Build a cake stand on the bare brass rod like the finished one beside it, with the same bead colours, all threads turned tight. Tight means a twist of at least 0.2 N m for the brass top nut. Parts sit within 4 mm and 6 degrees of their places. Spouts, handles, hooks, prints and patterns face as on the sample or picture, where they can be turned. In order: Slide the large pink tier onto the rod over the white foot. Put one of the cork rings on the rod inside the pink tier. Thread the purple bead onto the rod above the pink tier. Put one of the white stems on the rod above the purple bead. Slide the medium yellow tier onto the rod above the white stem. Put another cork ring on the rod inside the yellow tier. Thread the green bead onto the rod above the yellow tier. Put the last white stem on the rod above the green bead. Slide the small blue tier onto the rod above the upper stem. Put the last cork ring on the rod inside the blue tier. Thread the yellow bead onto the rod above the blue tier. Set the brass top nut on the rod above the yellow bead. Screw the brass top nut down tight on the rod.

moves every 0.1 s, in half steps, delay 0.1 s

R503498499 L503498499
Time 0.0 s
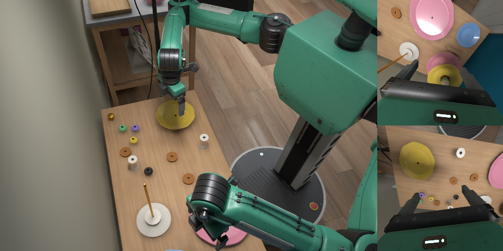C551 R486701439500600499558499419110e493658532 L512690320500600500557500418110e598667299

E491495
E467483
E433465
E400448
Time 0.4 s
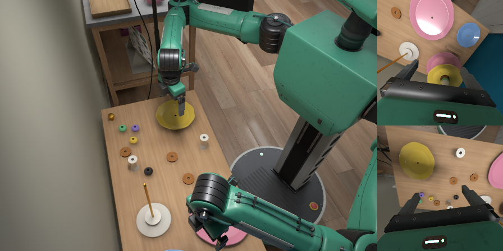C551 R486701439500600499558499419110e493658532 L512690320500600500557500418110e598667299

E377436
E369432
E377435
E399447
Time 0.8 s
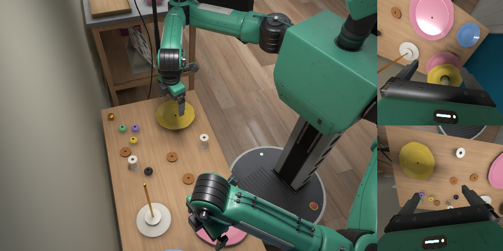C551 R486701439500600499558499419110e493658532 L512690320500600500557500418110e598667299

E433465
hold
hold
hold
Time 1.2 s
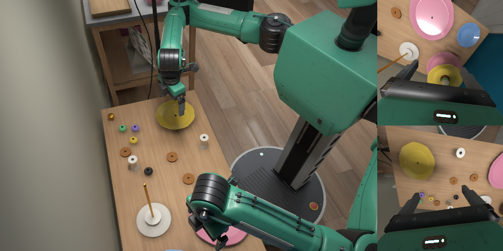C551 R486701439500600499558499419110e493658532 L512690320500600500557500418110e598667299

hold
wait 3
E512510
E539530
E572556
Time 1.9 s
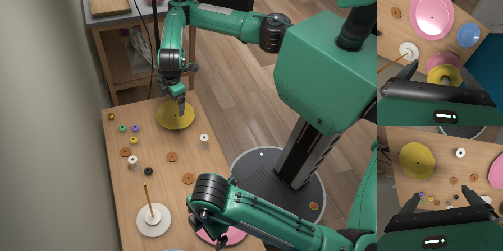C551 R486701439500600499558499419110e493658532 L512690320500600500557500418110e598667299

E600578
E611587
E604582
E578561
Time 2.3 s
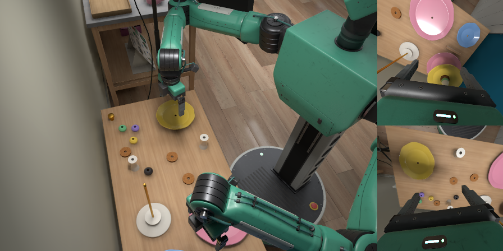C551 R486701439500600499558499419110e493658532 L512690320500600500557500418110e598667299

hold
hold
hold
hold
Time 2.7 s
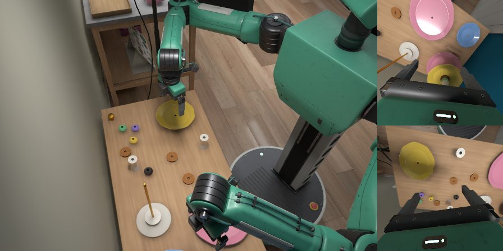C551 R486701439500600499558499419110e493658532 L512690320500600500557500418110e598667299

hold
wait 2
R504494501 L504496501
R504484501e499488496 L504486501e498488502
R502470500e499472496 L504470501e498472502
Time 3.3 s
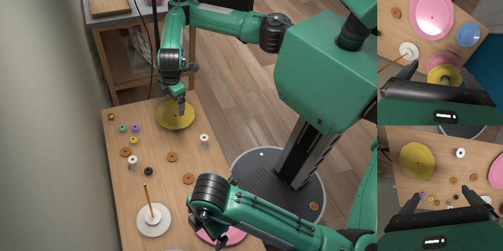C551 R486701439500600499558499419110e493658532 L512690320500600500557500418110e598667299

R502456500e497460495 L504456501e498458502
R504446501e497458495 L504448499e496454501
R504450499e497462493 L502450498e495458503
R502456498e497462495 L502454500e495460503
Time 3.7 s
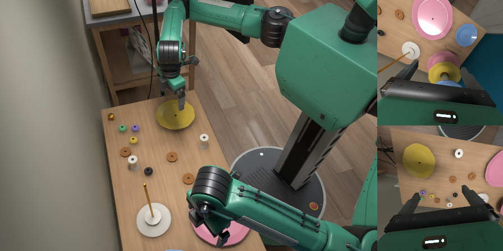C551 R486690439500600499558499419110e493648532 L513680320500600500557500418110e598657299

R502462498e497462495 L502462500e498462502
R502464500e499466496 L502464498e498464502
R504460501e499464496 L504462499e498462502
R504458501e499460496 L504460501e498460502
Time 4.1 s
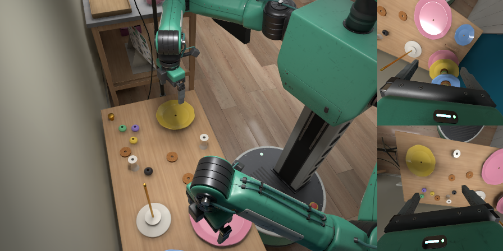C551 R486682439500600499558499419110e493639532 L512672320500600500557500418110e598648299

R504458499e497460495 L504458501e498460502
R502464498e497464495 L502464500e498464502
R502478498e499472496 L502478498e500474502
hold
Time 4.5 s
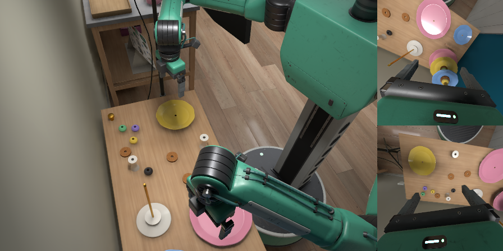C551 R486675439500600499558499419110e493633532 L512664320500600500557500418110e598642299

hold
L504500501
hold
hold
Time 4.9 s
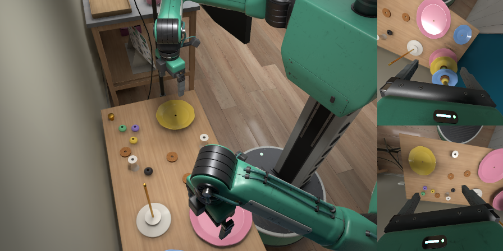C551 R486674439500600499558499419110e493631532 L512664320500600500557500418110e598641299

B499497504
B497487516
B494473533
B492461549
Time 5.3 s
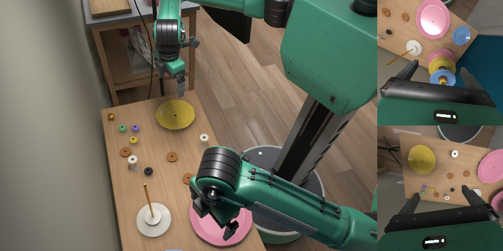C551 R486674437500600499561500421110e491631532 L516664319500600500560500420110e600641300

R498500510 B490453559
B490450561
B490452558
B492460549
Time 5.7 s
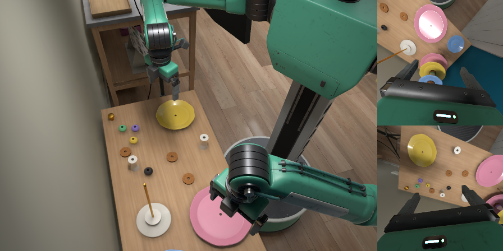C551 R478674431500600499575499434110e464631523 L531663321500600500574500433110e619641319

B494472535
B497488517
hold
hold
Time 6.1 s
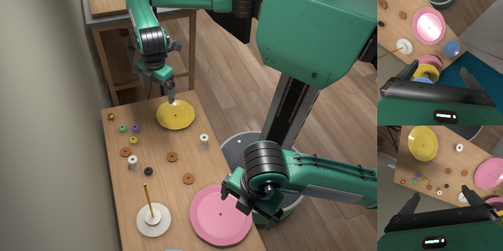C551 R476674428500600499579499439110e456631518 L536664321500600500579500438110e625641326

hold
hold
hold
hold
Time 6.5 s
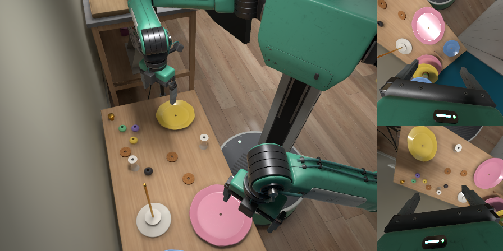C551 R476674427500600499579499439110e456631518 L536664321500600500579500438110e624641326

hold
hold
L506506505498504504460
L506514514495510504460e518502496
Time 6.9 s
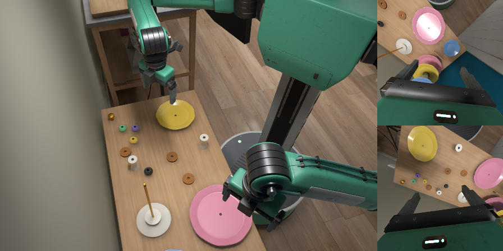C551 R477674427500600499579499439110e456631518 L536664322499600499578500437099e625641326

L509528522492518507460e525508495
L512540529487524511460
L517556541485534512461
L520566549479540514500
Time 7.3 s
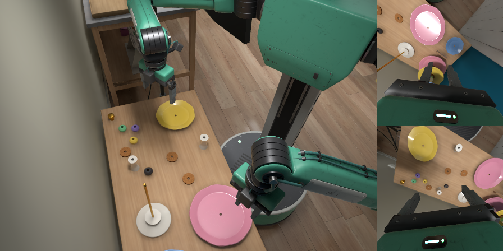C551 R476674428500600499579499439110e456631518 L538672327493599493568499427027e630644325

L520572553475542514500
L521574556474544511500
L520576558472544510500
L521576556469544508500
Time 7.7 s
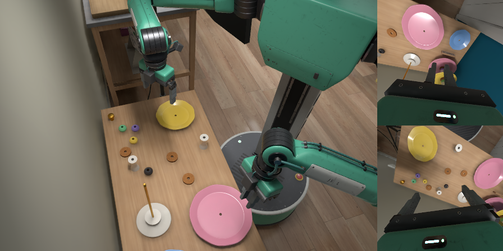C551 R477674427500600499579499439110e456631518 L542690340477594477537486408020e643655326

L521574556468544506500e530528507
L521574556468542506500e522526509
L521574556466540505500
L521574556462538503500
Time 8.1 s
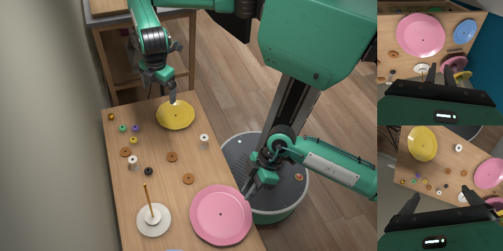C551 R477674427500600499579499439110e456631518 L546705351465587465511466406020e648660327

L521574556462538500500
L521574556460536499500
L521574556458534499500e485538519
L521572556457534496500e478536520
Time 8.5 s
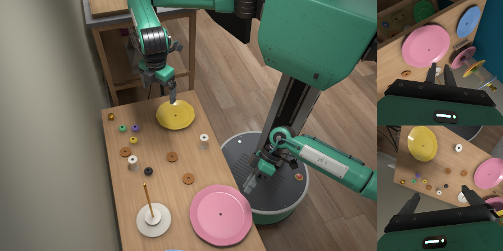C551 R477674427500600499579499439110e456631518 L550724365451572451484437424020e648671332

L520570553457530496500e475540526
L519566550459528497500e472542528
L517558545464522495500e470538527
L516546535471516496500
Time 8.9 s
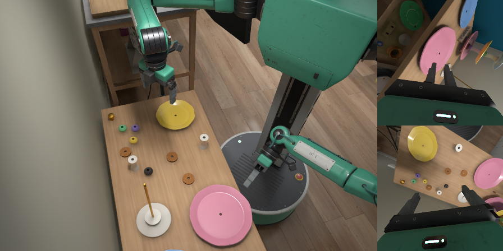C551 R477674427500600499579499439110e456631518 L554737374443559443469420449020e644678337

L510530523479512496500
L508518515488506498500
L505506507494502499500
hold
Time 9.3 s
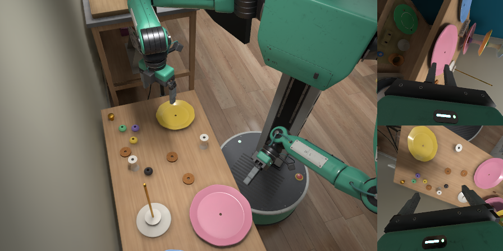C551 R477674427500600499579499439110e456631518 L555743379440551439464414463020e640683341

hold
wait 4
L504500500
hold
hold
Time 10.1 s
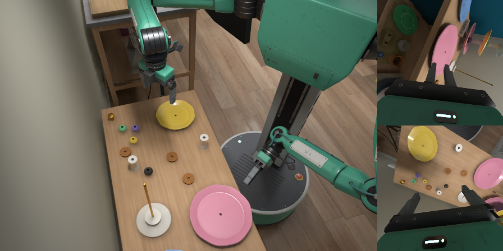C551 R477674427500600499579499439110e456631518 L556744379440552439464414463020e640683341

hold
L501502498
L498508495
L494520490
L490528488
